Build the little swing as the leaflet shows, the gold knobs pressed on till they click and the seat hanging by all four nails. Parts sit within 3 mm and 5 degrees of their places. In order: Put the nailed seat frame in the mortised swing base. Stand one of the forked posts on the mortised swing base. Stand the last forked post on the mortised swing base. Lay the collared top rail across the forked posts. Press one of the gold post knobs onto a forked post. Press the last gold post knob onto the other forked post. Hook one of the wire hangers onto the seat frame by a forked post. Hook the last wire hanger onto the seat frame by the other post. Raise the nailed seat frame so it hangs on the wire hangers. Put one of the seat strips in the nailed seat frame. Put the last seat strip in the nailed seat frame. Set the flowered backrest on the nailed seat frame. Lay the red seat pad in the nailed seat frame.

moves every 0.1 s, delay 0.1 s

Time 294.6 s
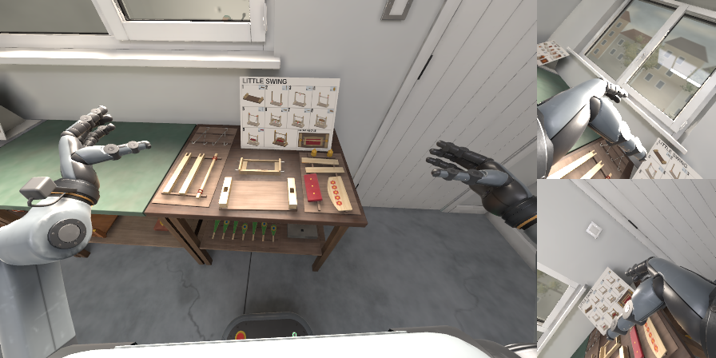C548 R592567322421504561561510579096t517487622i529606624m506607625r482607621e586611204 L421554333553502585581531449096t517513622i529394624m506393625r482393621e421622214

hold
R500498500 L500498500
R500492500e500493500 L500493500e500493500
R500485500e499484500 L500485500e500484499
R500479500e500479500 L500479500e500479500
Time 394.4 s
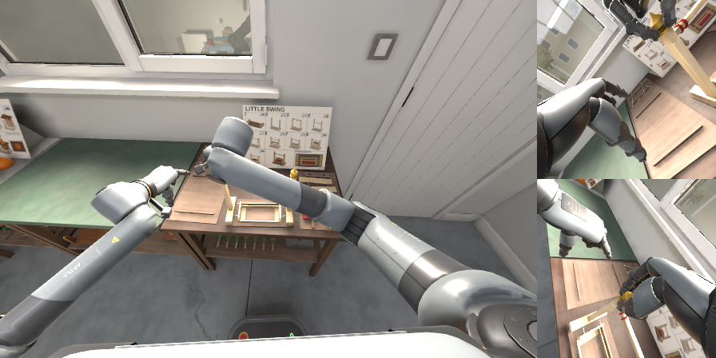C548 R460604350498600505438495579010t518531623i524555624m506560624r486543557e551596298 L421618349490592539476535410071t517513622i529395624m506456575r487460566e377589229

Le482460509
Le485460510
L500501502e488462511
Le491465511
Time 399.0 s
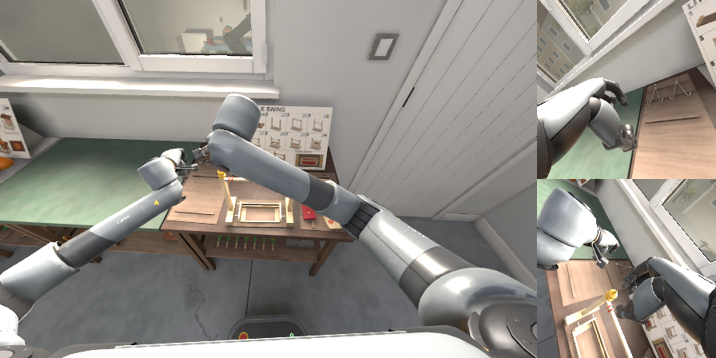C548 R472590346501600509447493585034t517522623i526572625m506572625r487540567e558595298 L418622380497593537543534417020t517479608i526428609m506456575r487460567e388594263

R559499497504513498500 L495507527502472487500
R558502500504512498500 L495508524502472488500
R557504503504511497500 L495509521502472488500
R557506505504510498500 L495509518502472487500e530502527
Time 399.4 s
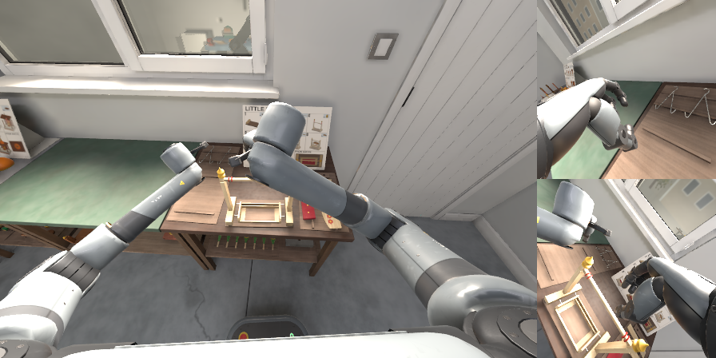C548 R497589345505599516464487592034t517522623i526572625m506572625r487540567e574599290 L416625392501592538579523443020t517479608i526428609m506456575r487460567e402600276

R557509506504510498500 L496509515502473487500
R556514506503509498500 L496510513502473487500
R554520505503509498500e537505464 L497510510502473488500
R550527502503509498500e536505458 L498510507501474488500
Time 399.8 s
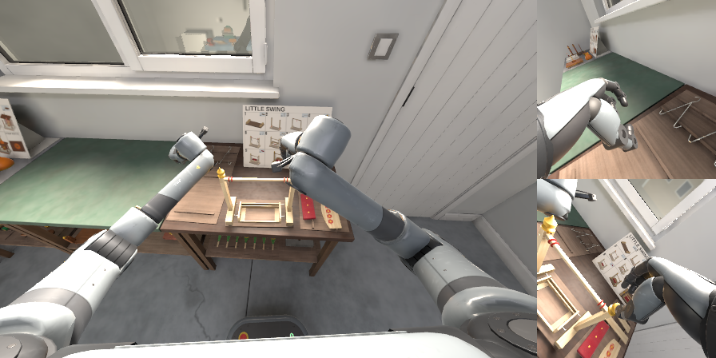C548 R521594347510598520477483596034t517522623i526572625m506572625r487540567e590602276 L414629399504591542598505480020t517479608i526428609m506456575r487460567e415599287

R545532498503508499500 L499508505501478489500
R539536494503508499500 L499506502501483492500
R531534492503508498500 L499507500501489495500
R523527493503506498500 L500509500500494498500
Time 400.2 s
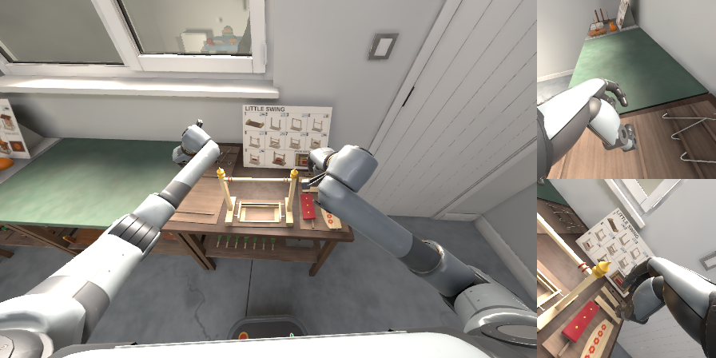C548 R540608346514596523488479597034t517522623i526572625m506572625r487540567e600605256 L413633401504589544599490510020t517479608i526428609m506456575r487460567e423596292

R517520495502505499500 L499508500500498499500
R512515497502504500500 L500504500
R508510498 L500502500500500500500
R504504499500501499500
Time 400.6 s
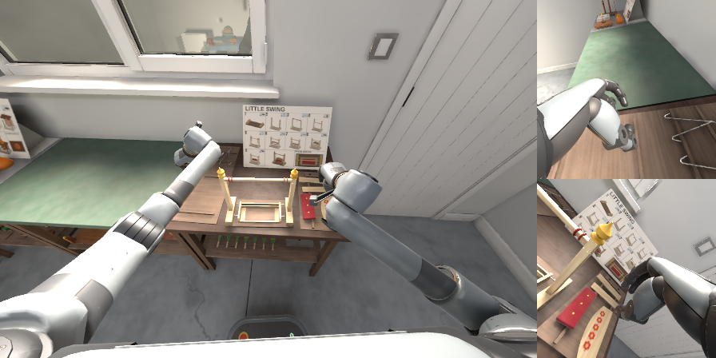C548 R547616344516595525494475597034t517522623i526572625m506572625r487540567e602605248 L414636401505589545598488513020t517479608i526428609m506456575r487460567e424596292

R501501500
hold
hold
hold
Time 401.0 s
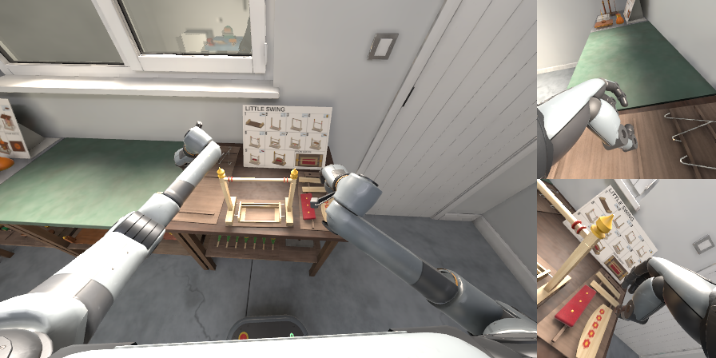C548 R548617344517595525495476597034t517522623i526572625m506572625r487540567e602605248 L414636401504589545598489513020t517479608i526428609m506456575r487460567e424596292

L500500499
R500505500e501504500 L500505499e498505500
R500513500e501512500 L499513500e498512500
R500521500e501519499 L500520500e500519500
R500525500e500521498 L500525501e501521500
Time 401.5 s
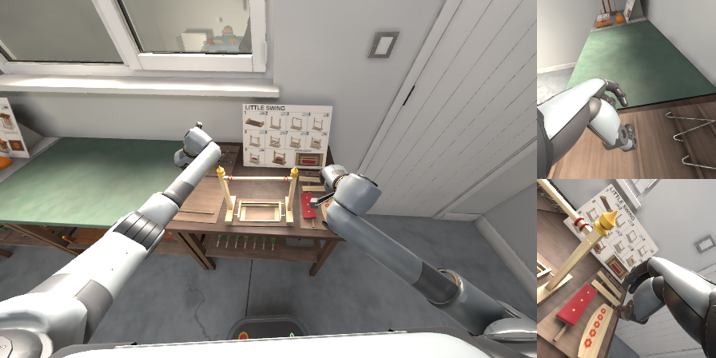C548 R548617344517595525495476597034t517522623i526572625m506572625r487540567e603606248 L413636401504589545598489513020t517479608i526428609m506456575r487460567e424597292

R500524500e500521498 L500525500e501521500
R500521500e500520499 L500521500e501520500
R500519500e500520500 L501518500e500520500
R500515500e500520502 L500515500e499520500
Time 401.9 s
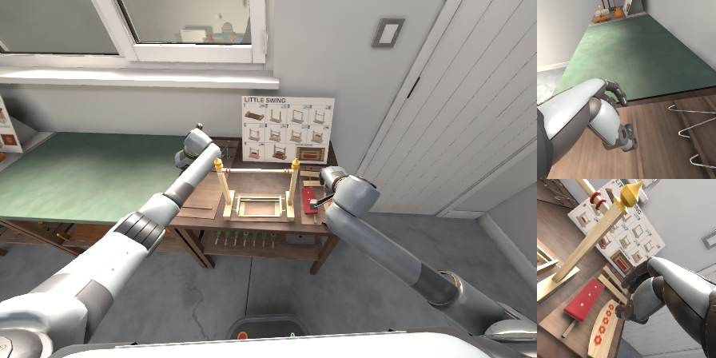C548 R548619344517595525495476597034t517522623i526572625m506572625r487540567e603606247 L413638401504589545598489513020t517479608i526428609m506456575r487460567e424597292

R500508500e501514503 L500508500e498515500
hold
hold
L500500499
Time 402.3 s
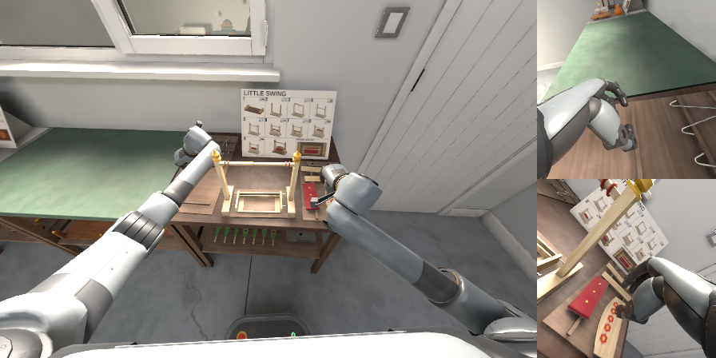C548 R548616344517595525495476597034t517522623i526572625m506572625r487540567e603605248 L414635401504589545598489513020t517479608i526428609m506456575r487460567e424595292

hold
hold
B506500500
B517500500
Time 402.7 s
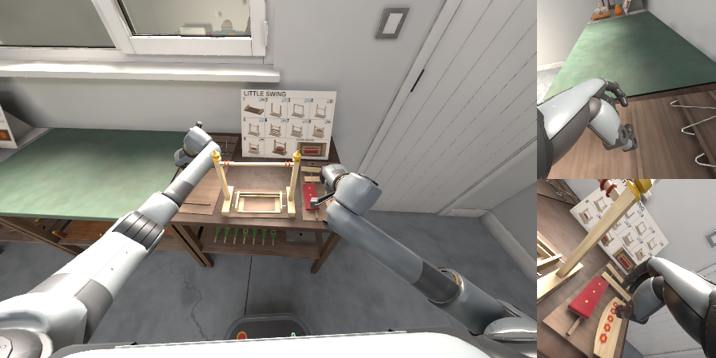C548 R548617344517595525495476597034t517522623i526572625m506572625r487540567e603605249 L414635401504589545598489513020t517479608i526428609m506456575r487460567e424596293

B524500500
B521500500
B511500500
hold
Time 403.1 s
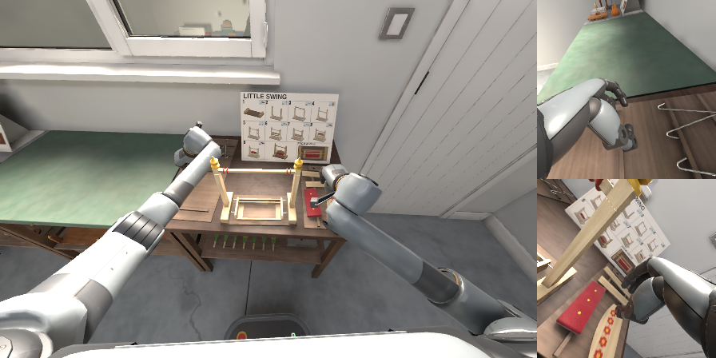C549 R548617343517595524495476597034t517522623i526572625m506572625r487540567e603604247 L414637400504590544598489513020t517479608i526428609m506456575r487460567e424595291

B500500500
B502500499
B504500499
B505500500
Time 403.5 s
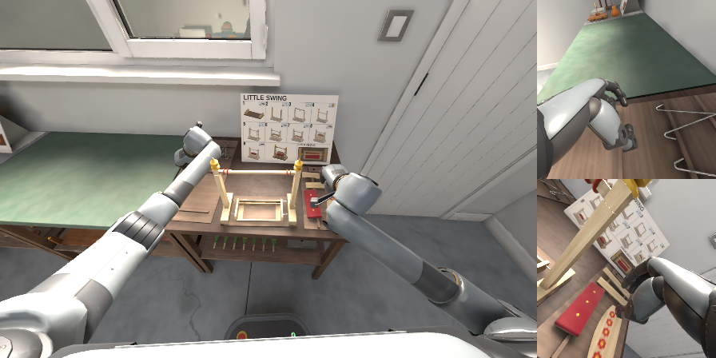C548 R548616344517595525495475597034t517522623i526572625m506572625r487540567e603605249 L414635401504589545598489513020t517479608i526428609m506456575r487460567e424596293

B506500500
B506500500
B507500500
B508500500
